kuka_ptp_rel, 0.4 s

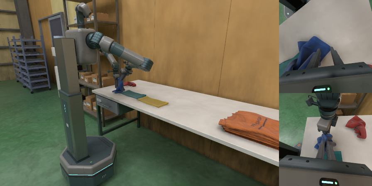R joints 54 45 -82 122 -109 47 -10, 450 -27 954, 0 67 -74, 99 -12 -11, 9. L joints 82 21 -126 110 66 -58 78, 462 87 839, 0 0 -100, 37 93 0, 43. Torso joints 854. Base. Camera -644 -1474 1356, 66 69 -30, 72 -69 -1

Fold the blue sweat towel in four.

R: GRIP(4.8)
L: PTP_REL {A1 -1.03, A2 -0.46, A3 -0.41, A4 -1.11, A5 -0.66, A6 0.53, A7 -1.59}
